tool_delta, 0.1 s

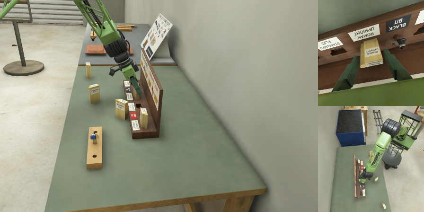R -61 530 1085, 44 89 8, -19 0 98, 66. Camera 601, 4 49 87, 100 -7 0

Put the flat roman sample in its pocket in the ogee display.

R500500497
